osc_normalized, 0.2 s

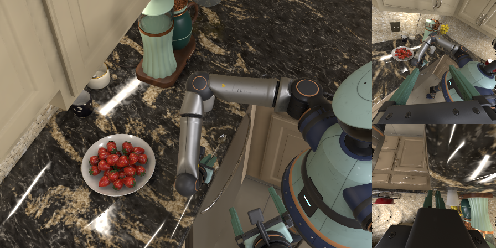R 295 -305 982, -58 -58 -57, 69 -72 3, 7. L 374 85 1412, -22 -85 -48, -93 2 38, 80. Camera 664 500 2330, -20 -57 -80, -94 35 -2

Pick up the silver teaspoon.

[0.029, -0.034, 0.044, 0.006, -0.103, -0.184, 1.00, 0.000, 0.000, 0.000, 0.000, 0.000, 0.000, -1.00]
